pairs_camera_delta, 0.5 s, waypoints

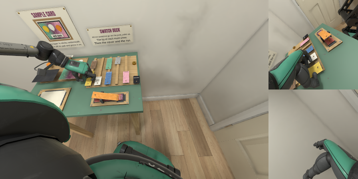R 283 -239 129, -47 -68 55, 86 -49 13, 96, tips 15 -12 123, 21 106 124, 4 106 125, -13 107 122, -28 104 102. L -264 -48 561, 7 56 82, -100 8 3, 24, tips 16 -20 106, 17 -73 107, 6 -43 74, -10 -40 66, -21 -39 59. Base. Head 23 47. Camera 1245, -6 -56 -82

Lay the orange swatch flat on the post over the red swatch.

R: position x=+0 y=+0 z=+0 index index_x=+0 index_y=+0 index_z=+0 ring ring_x=+0 ring_y=+0 ring_z=+0 | L: position x=+16 y=-13 z=-50 rotation rx=-0.7 ry=+4.9 rz=+10.1 grip=+1 thumb thumb_x=+0 thumb_y=+0 thumb_z=+0 middle middle_x=+0 middle_y=+0 middle_z=+0 ring ring_x=+0 ring_y=+0 ring_z=+0 little little_x=+0 little_y=+0 little_z=+0 | base forward=+0 left=+0 turn_left=+0.0
